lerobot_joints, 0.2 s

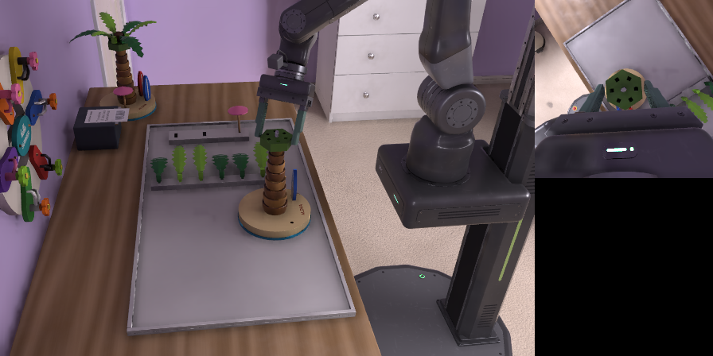R joints -3 18 103 35 47 100, 466 63 226, 24 44 -86, 87 -48 0, 72. Torso joints 436. Base. Camera 625 1091 838, -11 -81 -57, -99 12 2
{"j1.pos": -2.9, "j2.pos": 18.2, "j3.pos": 103.1, "j4.pos": 35.4, "j5.pos": 47.5, "j6.pos": 100.1, "grip.pos": 65, "t1.pos": 436.4, "forward.pos": 0.0, "left.pos": 0.0, "turn_left.pos": 0.0}

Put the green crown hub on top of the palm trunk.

{"j1.pos": -2.9, "j2.pos": 18.1, "j3.pos": 103.1, "j4.pos": 35.4, "j5.pos": 47.5, "j6.pos": 100.2, "grip.pos": 65, "t1.pos": 436.4, "forward.pos": -0.1, "left.pos": 0.1, "turn_left.pos": 0.0}
